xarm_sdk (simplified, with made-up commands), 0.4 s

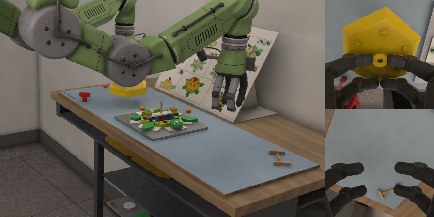R 495 -249 129, 0 0 -100, 84 54 0, 40, tips 19 -28 131, 18 28 131, -18 28 131, -18 -28 131. L 465 200 87, 0 0 -100, 3 -100 0, 15, tips 18 15 131, 18 -16 131, -18 -8 128, -18 9 128. Base. Camera -344 -1142 522, 55 77 -31, 82 -57 5
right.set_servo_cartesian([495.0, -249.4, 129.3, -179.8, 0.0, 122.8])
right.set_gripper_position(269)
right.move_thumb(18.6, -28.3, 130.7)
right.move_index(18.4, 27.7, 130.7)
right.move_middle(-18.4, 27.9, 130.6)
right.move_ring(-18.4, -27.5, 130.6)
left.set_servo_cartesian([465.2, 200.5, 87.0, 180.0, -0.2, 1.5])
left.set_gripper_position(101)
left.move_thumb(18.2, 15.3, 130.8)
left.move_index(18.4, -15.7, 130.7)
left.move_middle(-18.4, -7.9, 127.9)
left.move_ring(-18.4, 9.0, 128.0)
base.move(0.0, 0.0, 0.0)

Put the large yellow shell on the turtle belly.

right.set_servo_cartesian([495.0, -249.7, 129.3, -179.9, 0.0, 122.8])
right.move_thumb(18.7, -28.2, 130.7)
right.move_index(18.4, 27.6, 130.8)
right.move_middle(-18.4, 27.5, 130.7)
right.move_ring(-18.4, -27.8, 130.7)
left.set_servo_cartesian([459.5, 138.1, 132.8, 179.9, 0.2, -1.2])
left.set_gripper_position(2)
left.move_thumb(18.1, 6.1, 125.7)
left.move_index(18.4, -1.6, 123.7)
left.move_middle(-18.4, -2.2, 124.1)
left.move_ring(-18.4, 2.5, 124.3)
base.move(0.1, -0.1, 0.0)
